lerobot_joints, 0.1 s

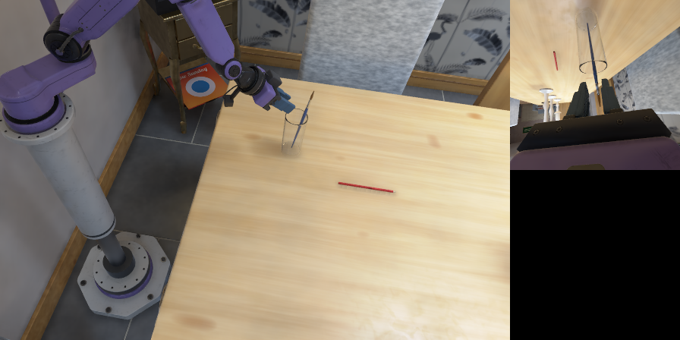R joints -57 52 43 112 142 25 -159, 566 210 930, 65 32 -69, -44 90 0, 26. Camera 576 -567 1670, -6 59 -80, 99 16 4
{"j1.pos": -56.7, "j2.pos": 51.9, "j3.pos": 43.4, "j4.pos": 112.5, "j5.pos": 141.6, "j6.pos": 25.0, "j7.pos": -159.4, "grip.pos": 27}

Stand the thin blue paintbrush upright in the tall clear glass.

{"j1.pos": -54.9, "j2.pos": 50.9, "j3.pos": 36.7, "j4.pos": 118.8, "j5.pos": 139.4, "j6.pos": 24.9, "j7.pos": -158.0, "grip.pos": 64}
